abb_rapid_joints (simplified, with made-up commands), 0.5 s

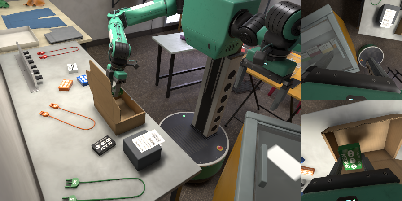R joints 75 20 -85 89 63 -84 68, 650 -26 114, 25 1 -97, -2 100 0, 54. L joints 151 81 -130 103 103 -108 21, 459 536 390, 0 0 -100, 0 -100 0, 110. Torso joints 659. Base. Camera 1004 778 744, -46 -64 -62, -83 55 5
T_ROB_R: MoveAbsJ [75.5,19.8,-85.0,89.1,62.7,-83.8,68.4], v10, fine, tool0;
T_ROB_R: g_MoveTo 54.0;
T_ROB_L: MoveAbsJ [150.5,80.7,-129.6,103.0,103.0,-107.9,21.1], v10, fine, tool0;
T_ROB_L: g_MoveTo 110.0;
Set_torso [658.8];
Set_base [0.0,0.0,0.0];

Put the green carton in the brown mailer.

T_ROB_R: MoveAbsJ [71.4,19.4,-86.7,86.1,59.2,-79.6,67.4], v150, fine, tool0;
T_ROB_R: g_MoveTo 52.0;
T_ROB_L: MoveAbsJ [142.0,75.4,-125.0,104.3,104.8,-99.9,13.5], v150, fine, tool0;
T_ROB_L: g_MoveTo 46.6;
Set_base [0.1,0.0,0.0];
